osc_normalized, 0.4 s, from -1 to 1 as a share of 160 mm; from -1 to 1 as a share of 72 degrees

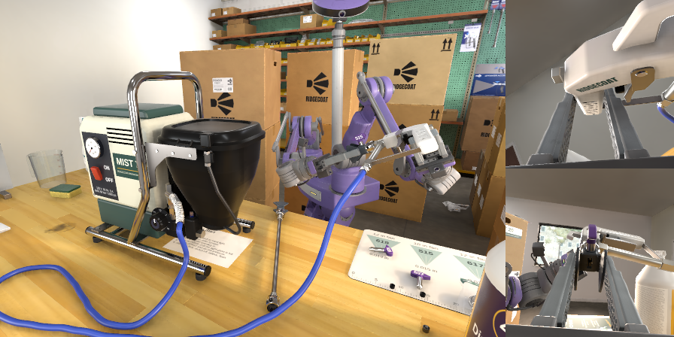R 278 598 246, -48 75 46, 84 54 0, 30. L 243 760 310, 74 32 59, 64 -61 -48, 32. Camera 787 1211 447, -30 -90 -31, -95 33 -1

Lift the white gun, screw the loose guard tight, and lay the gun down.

[0.004, 0.020, -0.004, -0.307, 0.468, 0.294, 0.99, 0.010, 0.015, 0.020, 0.029, -0.041, -0.027, 1.00]
